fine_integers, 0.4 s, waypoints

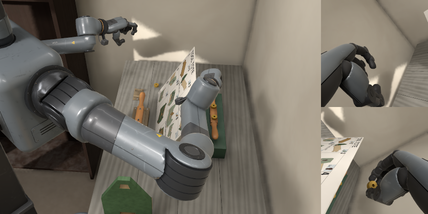R 579 -266 300, 49 -5 -87, 69 63 36, 13, tips 17 31 124, 25 62 124, 6 60 125, -14 42 56. L 637 234 267, 49 1 -87, -87 11 -48, 21, tips 17 -20 108, 26 -72 109, 6 -44 75, -13 -40 67. Base. Camera -188 -747 1063, 53 50 -69, 69 -72 0
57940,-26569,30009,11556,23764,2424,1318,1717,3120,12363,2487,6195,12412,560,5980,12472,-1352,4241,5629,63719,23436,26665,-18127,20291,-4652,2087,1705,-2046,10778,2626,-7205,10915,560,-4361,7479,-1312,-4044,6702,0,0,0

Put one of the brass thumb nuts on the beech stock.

57254,-16885,31457,9195,25001,3129,0,1818,4438,11967,2494,5719,12282,560,5271,12172,-1339,4245,5620,63709,23449,26659,-18129,20297,-4661,2082,1734,-2027,10766,2642,-7208,10910,560,-4362,7490,-1304,-4037,6772,-2,0,0
